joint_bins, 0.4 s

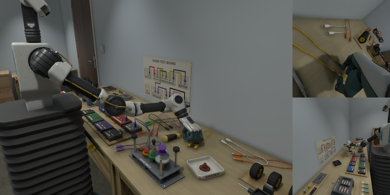R joints 45 16 42 -25 -76 65, 565 -497 9, -14 -4 -99, 28 -96 0, 8, tips 17 30 106, 18 64 108, 6 43 74, -10 40 66, -21 39 60. Torso joints 341. Base. Camera -95 -1087 533, 53 79 -31, 83 -56 -3

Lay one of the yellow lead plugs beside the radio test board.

109 133 155 136 120 124 22 128 128 128 128 128 128 128 128 128 128 128 128 128 128 128 128 128 128 128
